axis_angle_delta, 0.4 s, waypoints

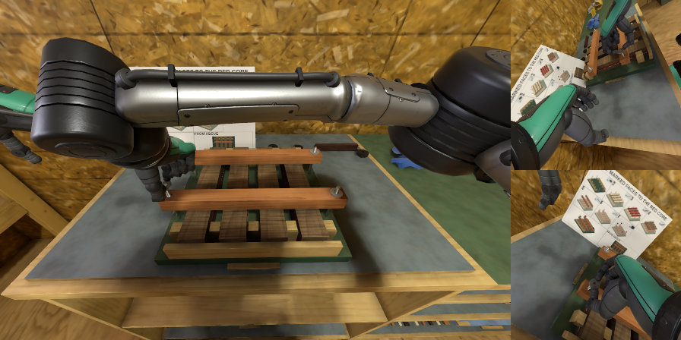R 423 167 512, 2 12 -99, 99 10 3, 7, tips 18 30 106, 18 61 108, 7 44 65, -10 42 57, -22 41 52. L 474 390 558, 0 0 -100, -44 90 0, 55, tips 15 -12 124, 21 -82 126, 4 -81 125, -13 -82 122, -28 -84 109. Base. Head 0 26. Camera 191 0 741, 78 0 -63, 0 -100 0

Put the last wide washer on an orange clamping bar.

right position: 0.0 0.0 -1.0; gripper: 0.4; thumb: 0.0 0.2 -0.2; index: 0.0 -0.4 -0.2; middle: 0.0 0.0 0.0; ring: 0.0 -0.1 0.0; little: 0.0 0.0 0.0
left position: 0.0 0.0 0.0; gripper: 5.5; thumb: 0.0 0.0 0.0; index: 0.0 0.0 0.0; middle: 0.0 -0.1 0.0; ring: 0.0 0.0 0.0; little: 0.0 0.0 0.0
